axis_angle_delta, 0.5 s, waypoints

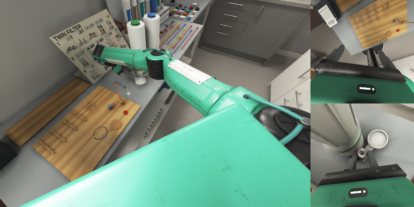R 727 -141 35, -18 -63 -76, -96 26 1, 35. L 403 300 384, 0 0 -100, 0 -100 0, 110. Base. Head -25 57. Camera 119 -28 581, 49 -24 -84, -43 -90 0

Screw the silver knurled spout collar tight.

right position: -0.7 -0.2 0.1; rotation: 0.00 0.00 1.00 47.1; gripper: 3.3
left position: 0.0 -0.1 0.0
base: 0.0 0.0 0.0
head: 0.1 -0.1
